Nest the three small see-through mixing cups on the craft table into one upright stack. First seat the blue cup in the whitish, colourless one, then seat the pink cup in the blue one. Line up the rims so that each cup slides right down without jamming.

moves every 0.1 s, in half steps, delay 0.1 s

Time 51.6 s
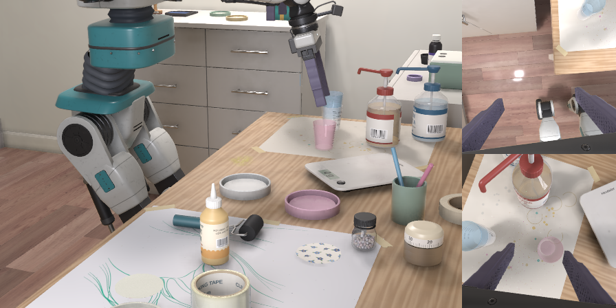C519 R555609670526596495479500402087e466533653 L532570768500600500469500405128e516506842

R499516484
hold
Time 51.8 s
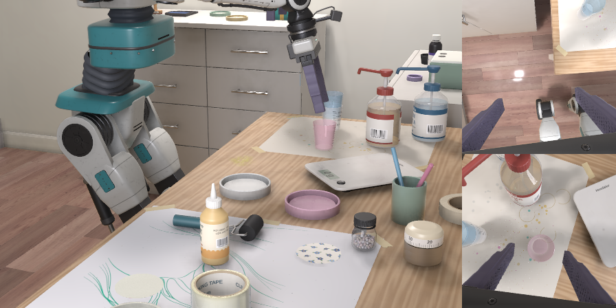C519 R554611667526597495480500402087e464534652 L532570768500600500469500405128e516506842

hold
R500500500
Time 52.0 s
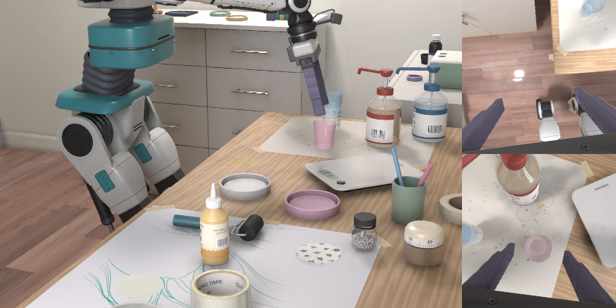C519 R554612666526597495479500402087e464535652 L532570768500600500469500405128e516506842

R500502500500500500483
R503514499
R507528499
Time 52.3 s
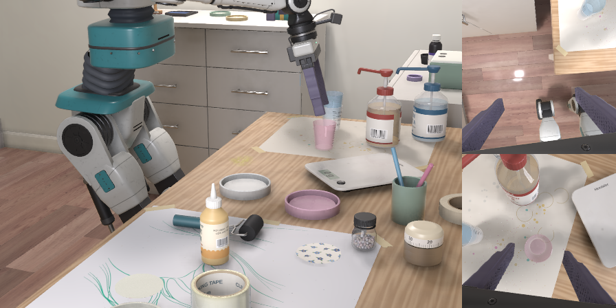C519 R554612666526597495479500402087e464535652 L532570768500600500469500405128e516506842

R509542500
R511548501
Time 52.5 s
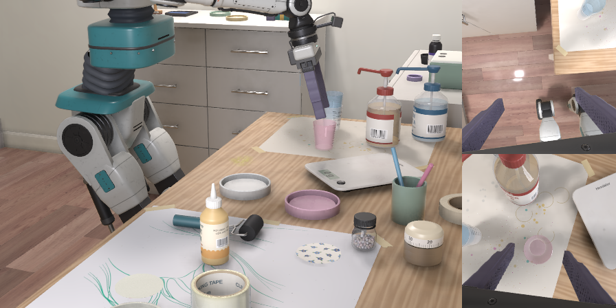C519 R554615665526597495479500402087e465536653 L532570768500600500469500405128e516506842

R511540501
R507528499
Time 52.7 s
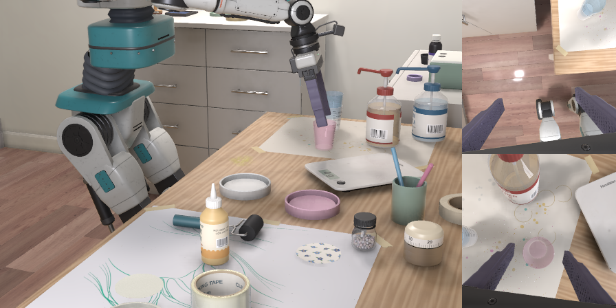C519 R556620666525597495479500402087e467539654 L532570768500600500469500405128e516506842

R503514499500500500491
hold
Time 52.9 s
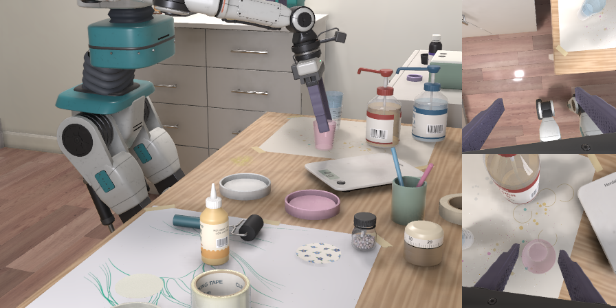C519 R556624665525597495479500402070e467541655 L532570768500600500469500405128e516506842

hold
R500500500
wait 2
R500500500500500500497
R500500500500500500496
hold
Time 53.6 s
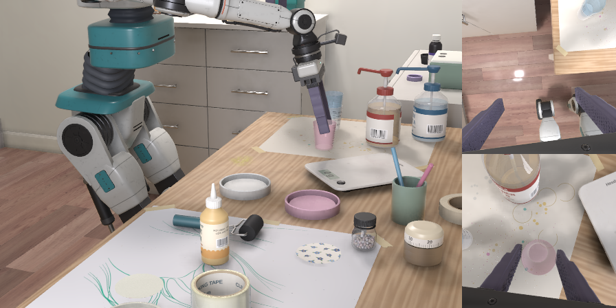C519 R556624665525597495479500402061e468541655 L532570768500600500469500405128e516506842

hold
hold
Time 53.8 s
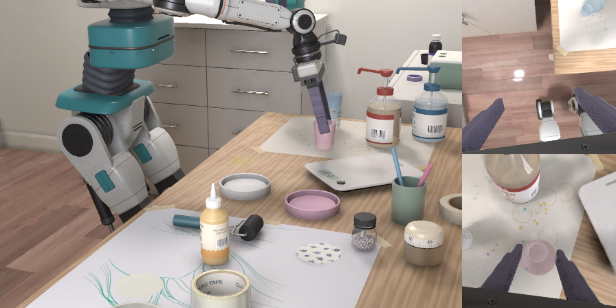C519 R556624665525597495479500402058e468541655 L532570768500600500469500405128e516506842

R500500500500500500497
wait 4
R502488505
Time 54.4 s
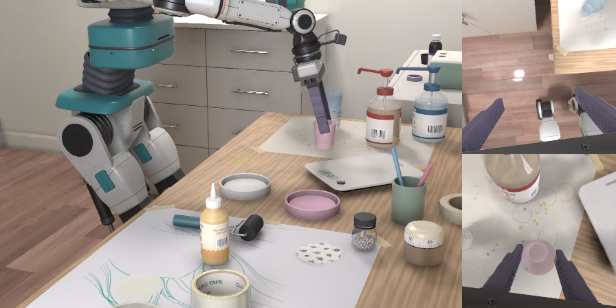C519 R556624665525597495479500402058e468541655 L532570768500600500469500405128e516506842

R504474511
R505454518
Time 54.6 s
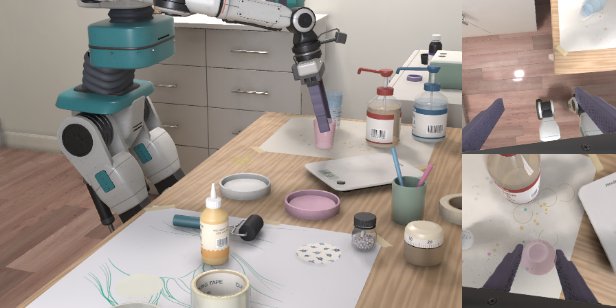C519 R557623666525597495479500402058e468541655 L532570768500600500469500405128e516506842

R504442524
R507430532
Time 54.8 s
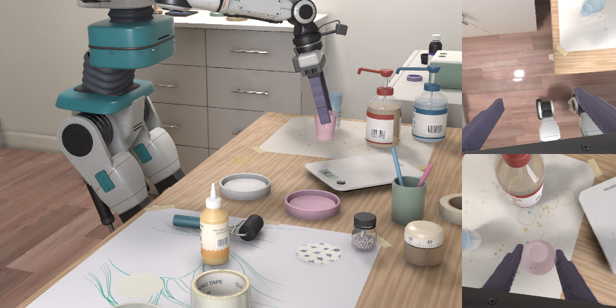C519 R557617668525597495479500402058e468539656 L532570768500600500469500405128e516506842

R508428539e512456517
R509432542e515458520
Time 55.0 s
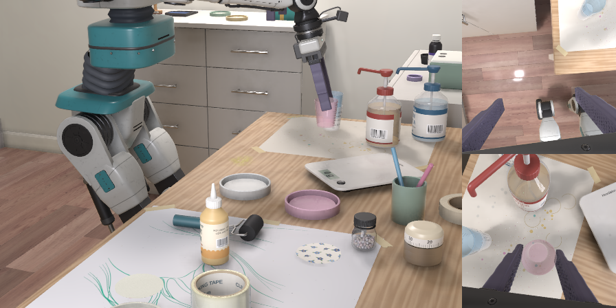C519 R558609672526597495479500402058e469535656 L532570768500600500469500405128e516506842

R509440542e513472519
R511448543e516478523
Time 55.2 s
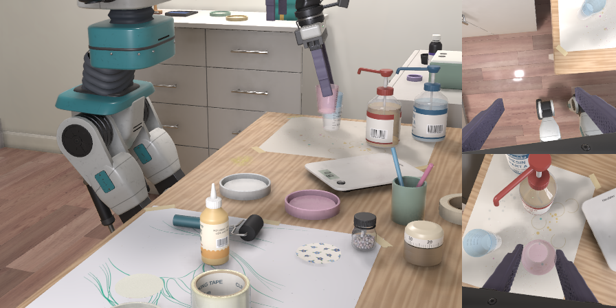C519 R559602676525597495479500402058e470530658 L532569768500600500469500405128e516507842

R510460544e517482525
R511470547e516482527
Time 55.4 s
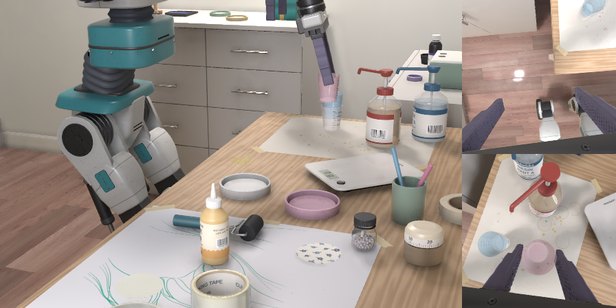C519 R560597681525597495479500402058e472528661 L532570768500600500469500405128e516506842

R511480547e516490527
R513490552e522494534
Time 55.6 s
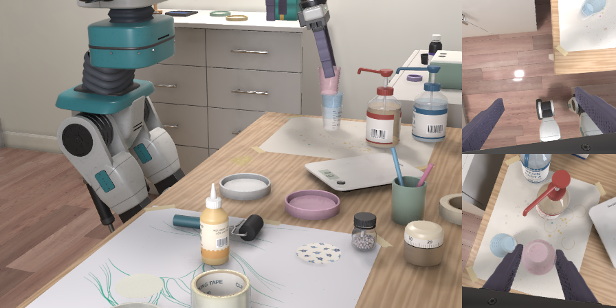C519 R562594686525597495479500402058e473526664 L532570768500600500469500405128e516506842

R515498558e522496539
R515504564e525502542
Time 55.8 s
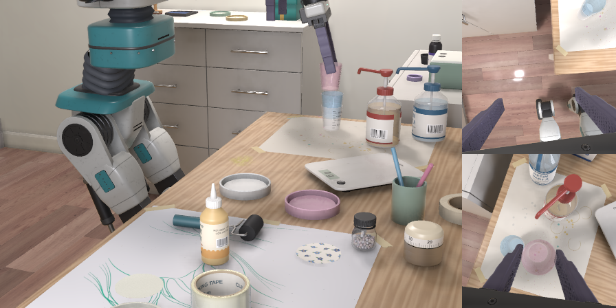C519 R563593692525597495479500402058e476525667 L532570768500600500469500405128e516506842

R514508566
R513512554
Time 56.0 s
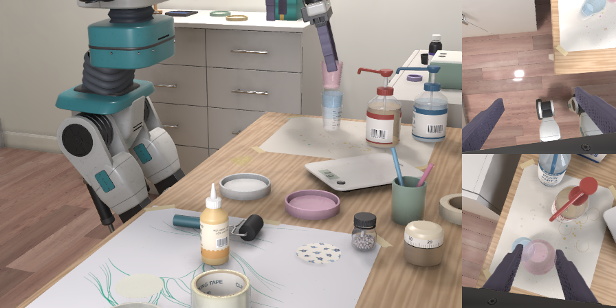C519 R565594699525597495479500402058e478525672 L532570768500600500469500405128e516506842

R508512535
R504508515
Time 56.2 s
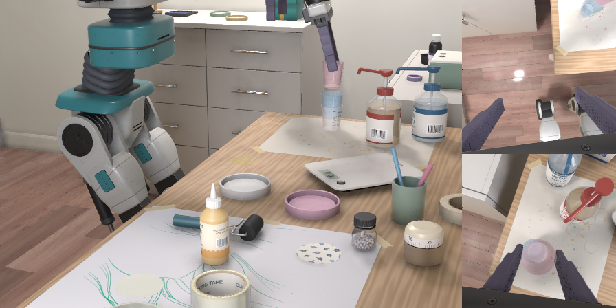C519 R566595705525597495479500402058e481526676 L532570768500600500469500405128e516506842

hold
hold
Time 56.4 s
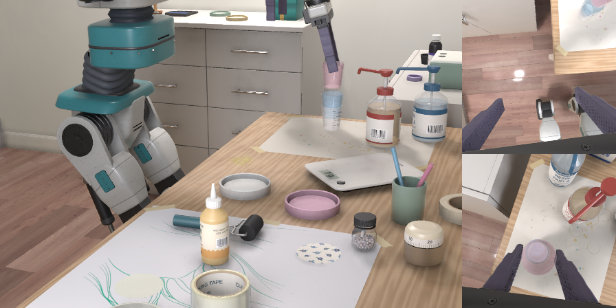C519 R566596706525597495479500402058e481527678 L532570768500600500469500405128e516506842

hold
R502510501
R501524503
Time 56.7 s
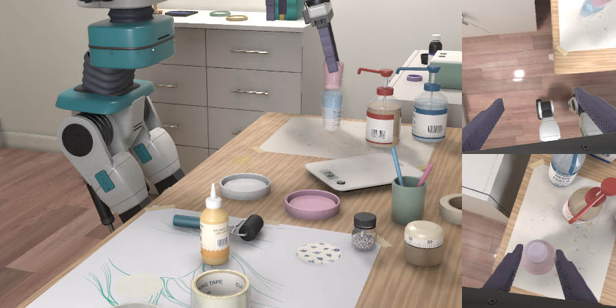C519 R566596706525597495479500402058e481527678 L532570768500600500469500405128e516506842

R499534502
R499538502
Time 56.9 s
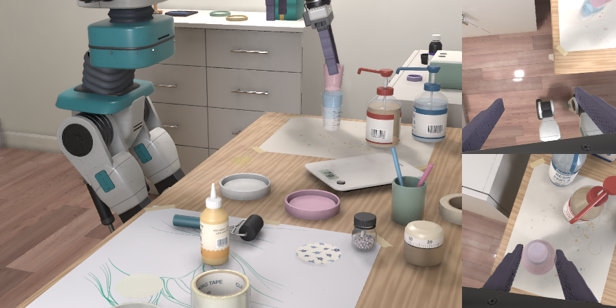C519 R567598706525597495479500402058e482528678 L532570768500600500469500405128e516506842

R500536500
R502532501
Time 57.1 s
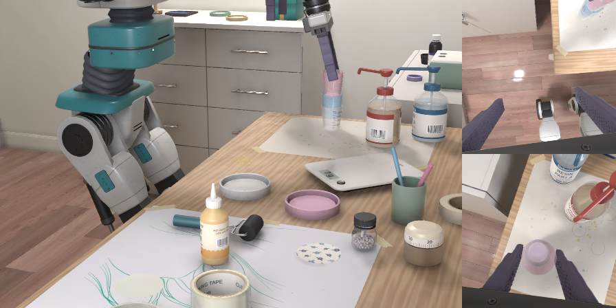C519 R566602706525597495479500402058e482530678 L532570768500600500469500405128e516506842

R500524500
R500516500
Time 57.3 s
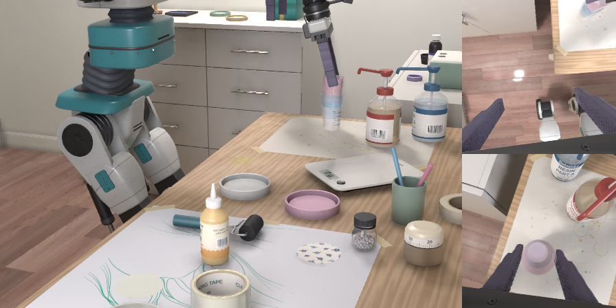C519 R567606706525597495479500402058e482532678 L532570768500600500469500405128e516506842

R500510500
R500504500
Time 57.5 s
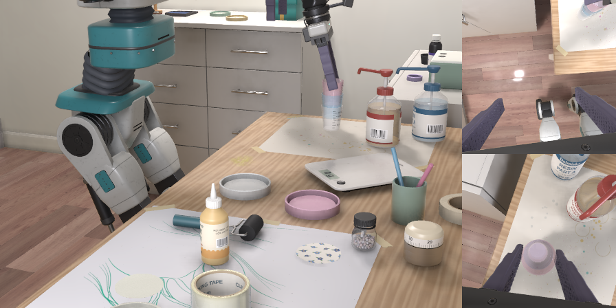C519 R567608706525597495479500402058e482533678 L532570768500600500469500405128e516506842

hold
hold
R500502500500500500516
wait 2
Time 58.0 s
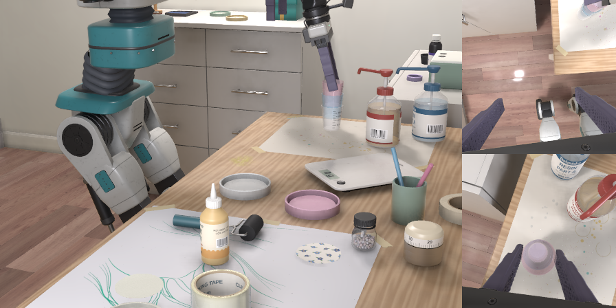C519 R567608706525597495479500402058e482533678 L532570768500600500469500405128e516506842

hold
hold
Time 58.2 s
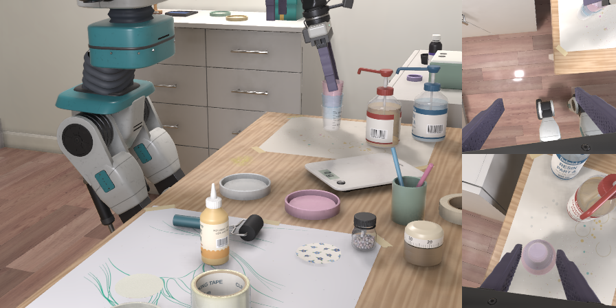C519 R567608706525597495479500402072e482533678 L532570768500600500469500405128e516506842

hold
R498492499
R497480501
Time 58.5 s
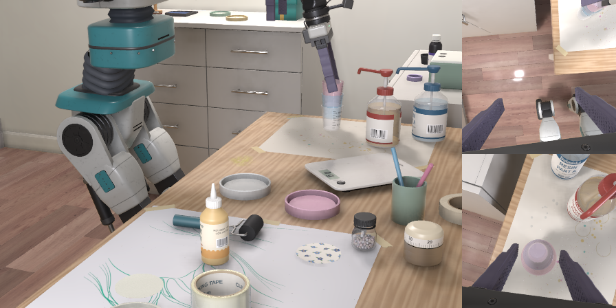C519 R567608706525597495479500402074e482533678 L532570768500600500469500405128e516506842

R493466501
R488454503
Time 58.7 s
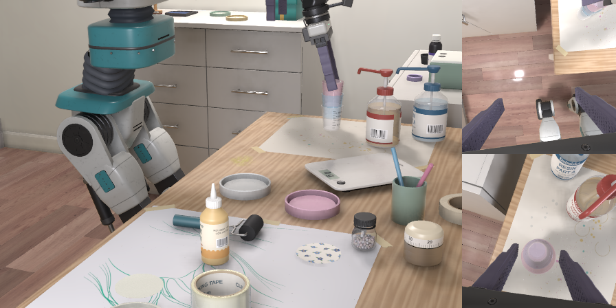C519 R566606706525597495479500402074e482532677 L532570768500600500469500405128e516506842

R481452502500500500505
R476456504
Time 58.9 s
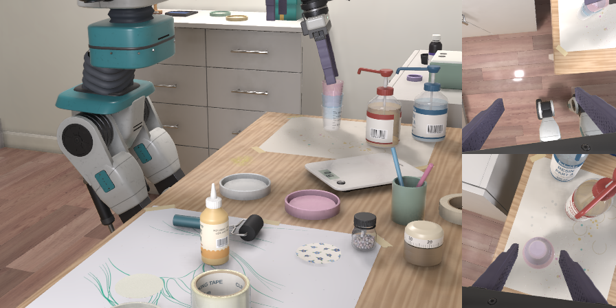C519 R565602706526597495479500402074e481529676 L532570768500600500469500405128e516506842

R466458507500500500508
R459460508
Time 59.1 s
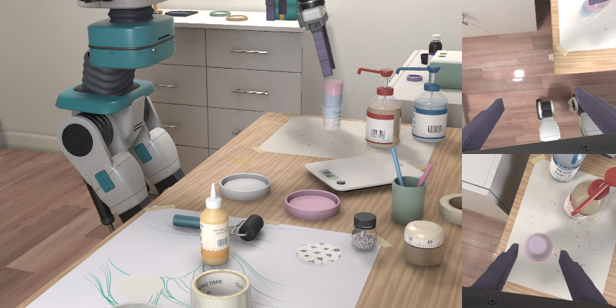C519 R562597707526596495479500402074e480526674 L532570768500600500469500405128e516506842

R459466508499500502504
R468474507
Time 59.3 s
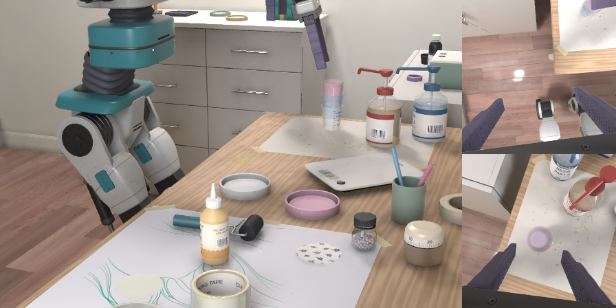C519 R558592708526596495479500402082e477523671 L532570768500600500469500405128e516506842

R480484506
R490494502
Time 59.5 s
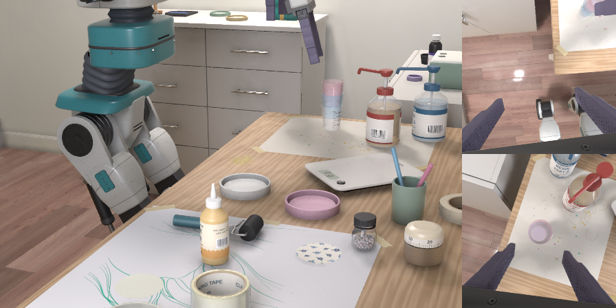C519 R554589709526596494479500402086e476521669 L532570768500600500469500405128e516506842

R497498501
hold
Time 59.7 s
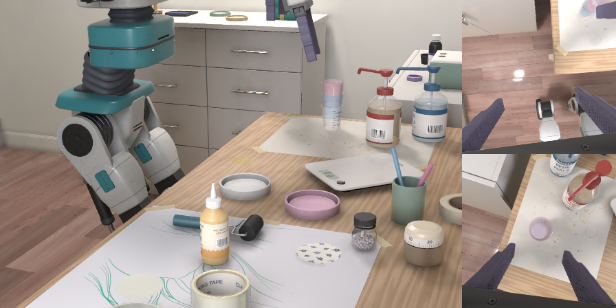C519 R553588709526597494479500402086e475520668 L532570768500600500469500405128e516506842

hold
hold
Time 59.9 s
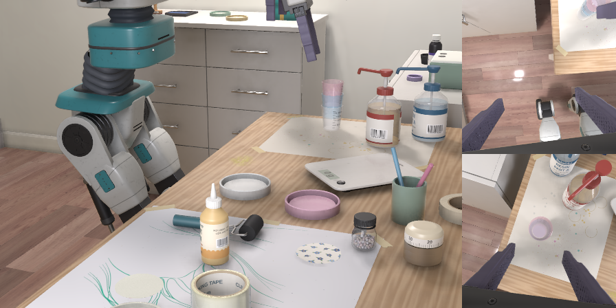C519 R553588709525597494479500402086e475520668 L532570768500600500469500405128e516506842

hold
hold
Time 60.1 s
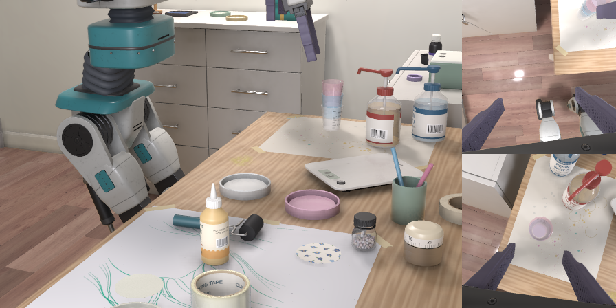C519 R553588709525597494479500402086e475520668 L532570768500600500469500405128e516506842

hold
hold
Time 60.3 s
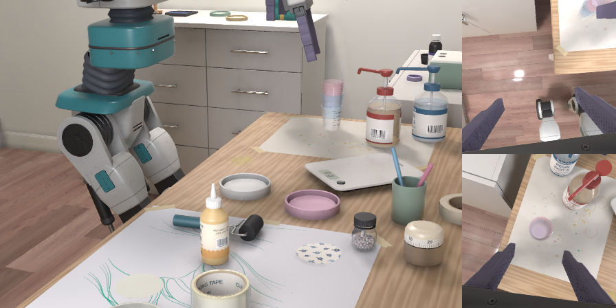C519 R553588709525597494479500402086e475520668 L532570768500600500469500405128e516506842

hold
hold
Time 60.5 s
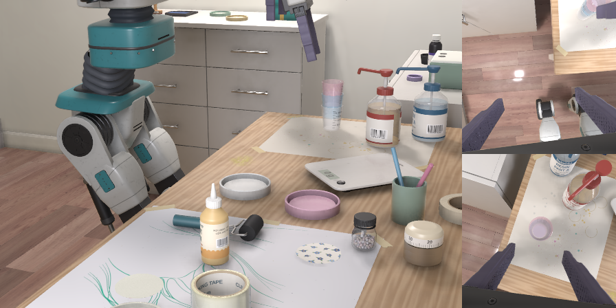C519 R553588709525597494479500402086e475520668 L532570768500600500469500405128e516506842

done
